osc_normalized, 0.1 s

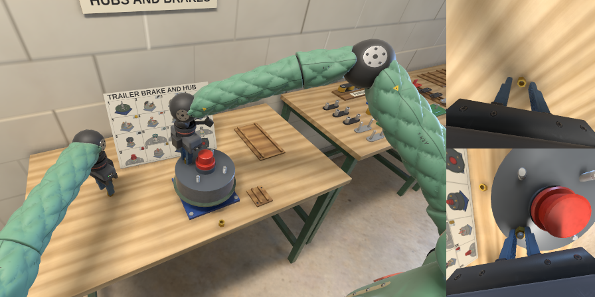R 722 293 147, 0 1 -100, -94 -33 0, 18. L 769 577 46, 0 0 -100, 81 59 0, 35. Base. Camera 98 456 757, 68 -33 -66, -39 -92 6

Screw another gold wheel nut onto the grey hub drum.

[0.000, 0.000, 0.000, 0.000, 0.000, 0.000, 1.00, 0.000, 0.000, 0.000, 0.000, 0.000, 0.000, 0.36, 0.000, 0.000, 0.000]
